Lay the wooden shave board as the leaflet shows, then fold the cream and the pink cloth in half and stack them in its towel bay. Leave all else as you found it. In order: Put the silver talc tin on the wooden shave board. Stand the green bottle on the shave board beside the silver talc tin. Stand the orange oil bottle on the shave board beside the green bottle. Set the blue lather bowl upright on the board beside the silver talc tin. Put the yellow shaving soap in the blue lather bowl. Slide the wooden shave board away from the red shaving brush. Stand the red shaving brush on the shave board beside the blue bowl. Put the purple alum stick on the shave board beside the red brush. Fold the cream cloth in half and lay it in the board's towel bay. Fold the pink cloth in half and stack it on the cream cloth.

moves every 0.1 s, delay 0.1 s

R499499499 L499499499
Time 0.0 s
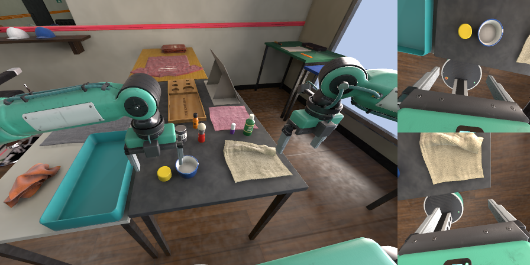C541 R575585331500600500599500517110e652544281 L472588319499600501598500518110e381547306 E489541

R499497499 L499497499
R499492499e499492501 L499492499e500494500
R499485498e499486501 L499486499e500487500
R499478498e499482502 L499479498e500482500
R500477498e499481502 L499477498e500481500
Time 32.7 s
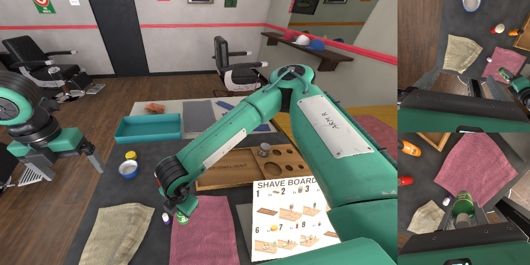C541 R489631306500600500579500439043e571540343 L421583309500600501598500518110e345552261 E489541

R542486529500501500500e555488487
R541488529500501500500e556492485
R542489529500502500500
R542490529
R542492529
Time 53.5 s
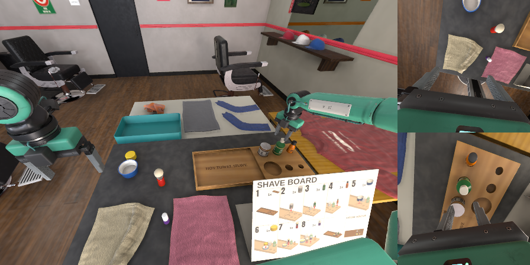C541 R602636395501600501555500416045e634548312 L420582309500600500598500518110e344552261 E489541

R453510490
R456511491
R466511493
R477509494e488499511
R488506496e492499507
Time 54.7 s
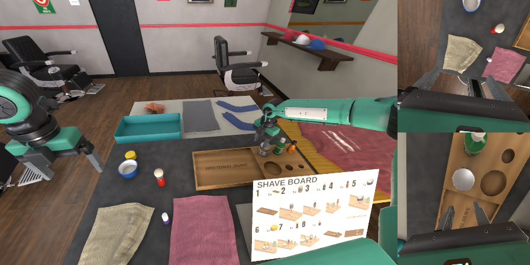C541 R580642391500600500555500416045e627548318 L420582309500600500598500518110e344552261 E489541

hold
hold
B500496494
B499487481
B499476465
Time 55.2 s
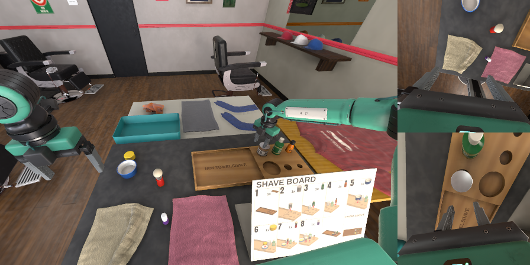C541 R581642392501600501555500416045e630548319 L421583309501600501598499518110e347552261 E489541

B498467452
B497460441
B496455435
B496454433
B496456436
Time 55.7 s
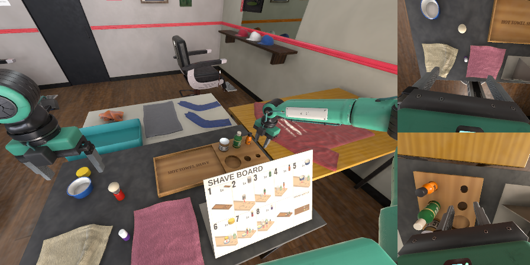C541 R581642391500600500554500416045e627548318 L420582309500600500598500518110e344552260 E489541

B496462444
R497498499 B497470455
B499480469
B500491485
hold
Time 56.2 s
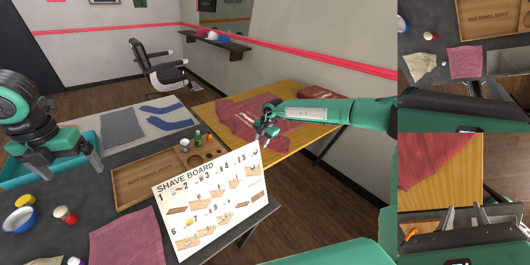C541 R579643391499600501555501416045e625548318 L419582309499600500598501518110e342552260 E489541

hold
hold
hold
hold
hold
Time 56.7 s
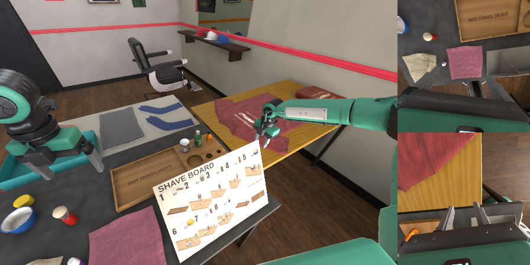C541 R580642392500600500555500416045e627549318 L420582309500600500598500518110e344552261 E489541

hold
hold
E505500
E527500
E559500
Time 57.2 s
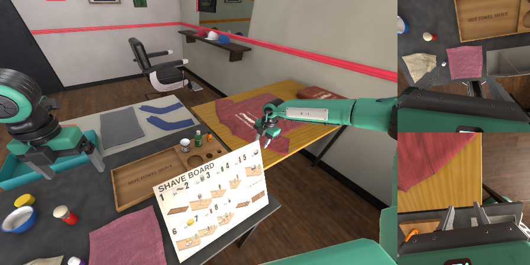C541 R585642389500600500552500415045e630549314 L423582312500600500599500515110e346552266 E491541

E590500
E609500
E609500
E589500
E556500
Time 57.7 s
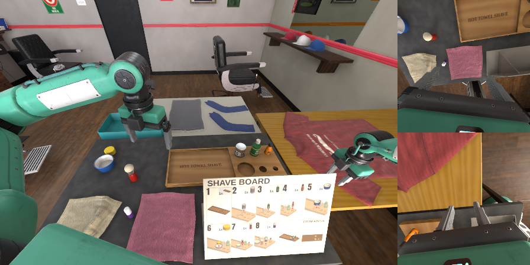C541 R653642325500600500502500400045e655549238 L474582339500600500593500463110e384552338 E521541

hold
hold
hold
hold
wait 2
L492500504
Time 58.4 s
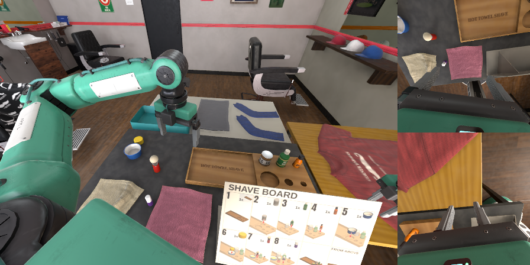C541 R661642310500600500493500400045e654549223 L484582341500600500589500455110e394552348 E527541

L484503511
L474511519
L466520525
L462526527
L462528527
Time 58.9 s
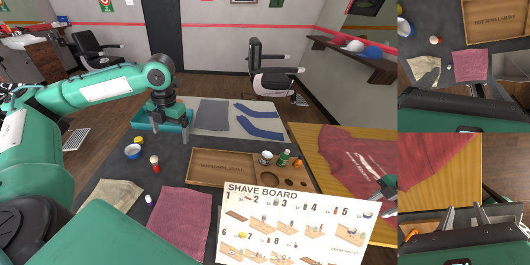C541 R661642310500600500493500400045e655549223 L472589351500600500589500455110e380557338 E527541

L463528527501499500500
L464529527
L464530527
L464530527
L465530526
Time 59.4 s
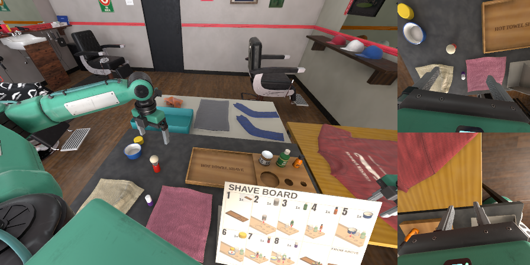C541 R662642310500600500493500400045e655549223 L452606367500600500589500455110e367560325 E527541

L465531526500499500500
L465531526
L465531526
L465531526
L466532526501499501500
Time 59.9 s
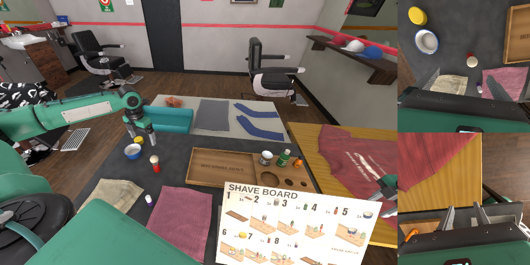C541 R662642310500600500493500400045e655549223 L433624382501600499590499456110e363561319 E527541

L466532526
L467533526
L467533525
L468534524e507505510
L469534523e510506513
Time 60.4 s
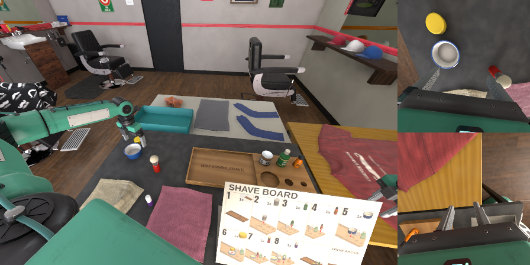C541 R662642310500600500493500400045e655549223 L414643397500600499590500457110e365564321 E527541

L472532522501499500500
L480527515
L489519509
L496509503
L500501500
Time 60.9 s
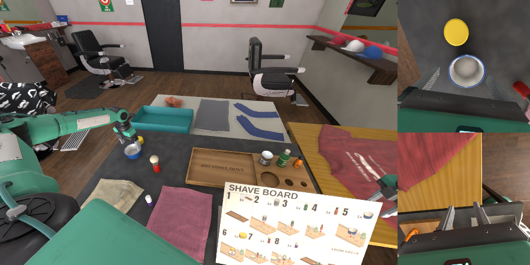C541 R662642309500600500493500400045e655549223 L402658406500600500590500457110e369568326 E527541

hold
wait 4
L501498499
hold
hold
hold
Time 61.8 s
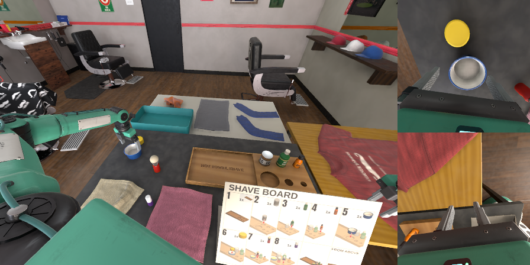C541 R662642310500600500493500400045e655549223 L403658406500600500590500457110e369568326 E527541

L503503497
L506508495
L506513495
L503515497
L501514498
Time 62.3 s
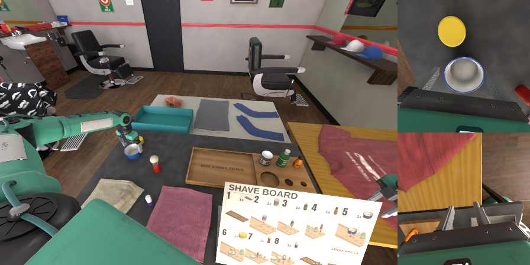C541 R662642310500600500493500400045e655549223 L405663405500600500591500458110e370569327 E527541

L501510499
L500505499
hold
hold
L500498499500500500460
L500498499500500500460
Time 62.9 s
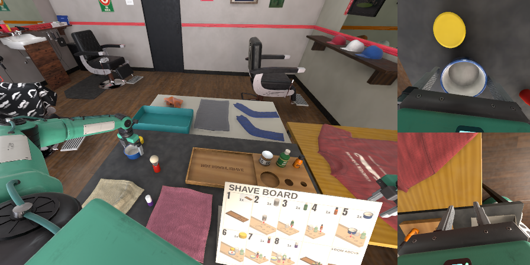C541 R662642310500600500493500400045e655549223 L405667405500600500590500457110e371570328 E527541

L500499499500500500460
L500499499500500500490
L500497499500500500490
L501490499500500500490
L505482500
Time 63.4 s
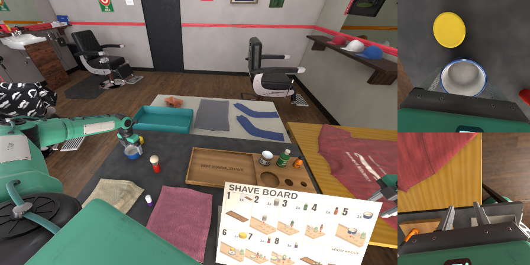C541 R662642309500600500493500400045e655549223 L405665405500600500590500457095e370570327 E527541

L521480500
L539482501
L550485502e516502517
L552488502e519504519
L552490501e521505520
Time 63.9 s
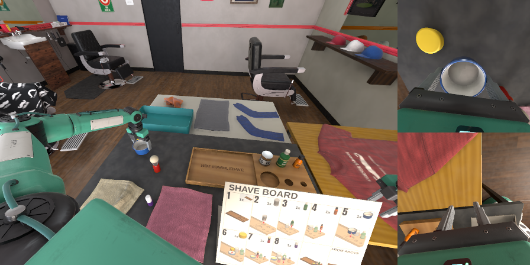C541 R662642310500600500493500400045e655549223 L425657406500600500590500457095e376570333 E527541

L552491499500501500500e522506519
L552492498e524505520
L552492498
L552492497
L553493496
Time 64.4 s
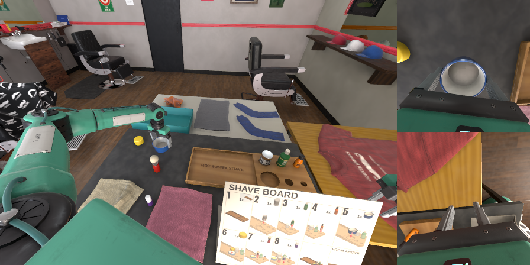C541 R661642309500600500493500400045e655548223 L454652405500600500590500457095e388573343 E527541

L552494495
L552494494
L552494492500501499500e535503518
L551494492e536502517
L551494491e537505515
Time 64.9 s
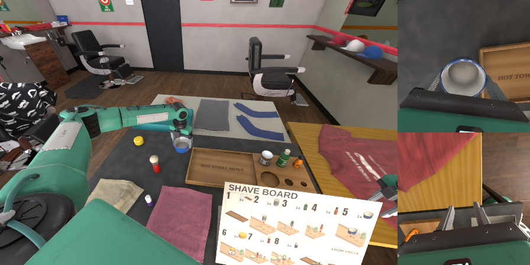C541 R661642309500600500493500400045e654548223 L483650402500600500590500456095e406575352 E527541

L551495488e539506514
L550495487e538504512
L550495486e540503511
L550495486
L550496485
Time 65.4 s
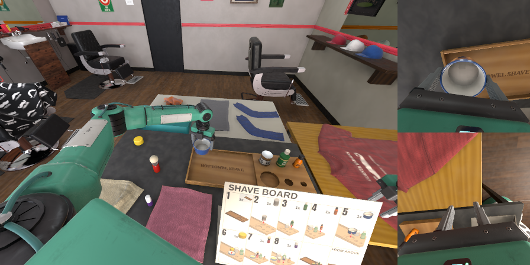C541 R661642309500600500493500400045e654548222 L512648395500600500590500456095e426577358 E527541

L549497483
L549497481501501500500e544502504
L547497480e544501502
L547496479e546503500
L547497479e545504497
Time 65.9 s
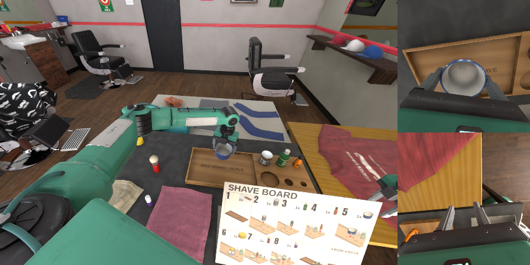C541 R661642309500600500493500400045e654548222 L539647385500600500589501455095e449579360 E527541

L547498478e546504495
L546499477e545502493
L545500475
L545500475500501499500
L545502474
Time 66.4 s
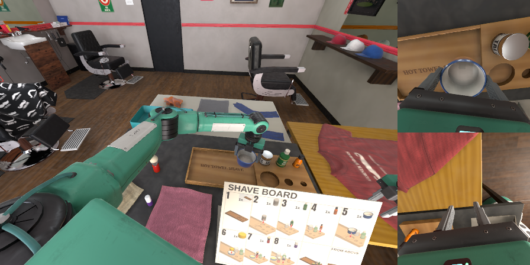C541 R661642309500600500493500400045e654548222 L565647371500600500589500455095e473581355 E527541

L544503474
L542506473e546502480
L537511476
L530514481
L516517488
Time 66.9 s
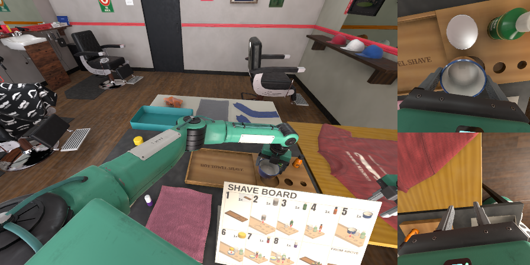C541 R661642309500600500493500400045e654548223 L587653358500600500589500455095e495584344 E527541

L505515495
L499508499
hold
hold
hold
hold
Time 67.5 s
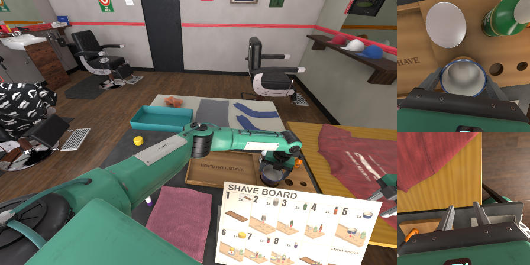C541 R661642309500600500493500400045e654548223 L589657357500600500589500455095e497586342 E527541

L498498500
L497498500
L497498499
L497498499
hold
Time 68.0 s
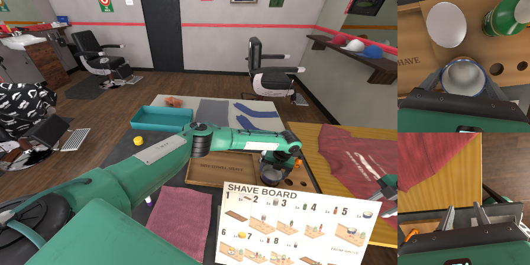C541 R661642309500600500493500400045e654548223 L588657357500600500589500454095e497586343 E527541

hold
L499499499
L499501498
L500502497
L500503497
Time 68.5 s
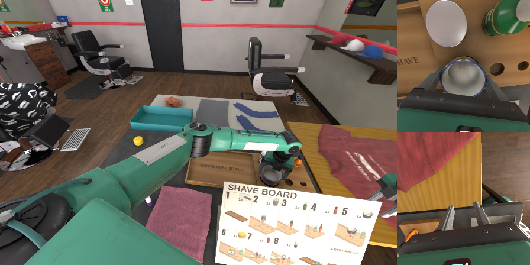C541 R661642309500600500493500400045e654548223 L589658357500600500589500455095e497587342 E527541

L499503498
L499504499
L499504499
L499504499
L498504499
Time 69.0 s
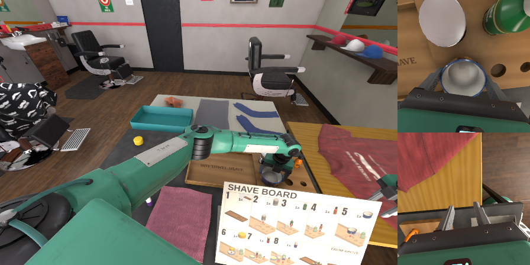C541 R661642309500600500493500400045e654548223 L589661356500600500589500455095e498588341 E527541

L498504499
L498504500
L499503500
L499503499
L499504499
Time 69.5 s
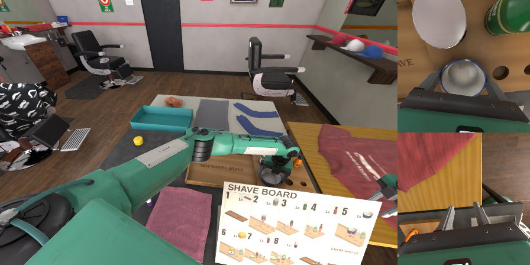C541 R661642309500600500493500400045e654548223 L589664357500600500589500455095e498589340 E527541

L498498499
hold
L499499500
hold
hold
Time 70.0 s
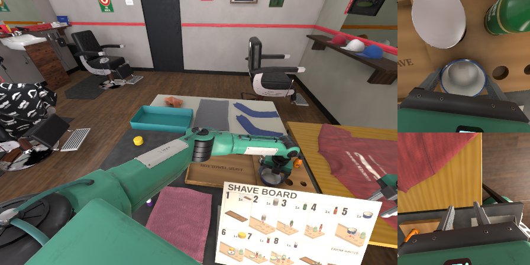C541 R661642309500600500493500400045e654548223 L589664356500600500589500455095e498590340 E527541

hold
L499499499500500500515
hold
hold
hold
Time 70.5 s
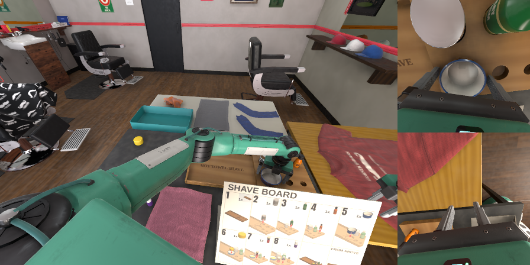C541 R661642309500600500493500400045e654548223 L589664356500600500589500454110e498590340 E527541

L498498500
L498494500
L497489500
L491483502
L481480506500500500467
L466484512
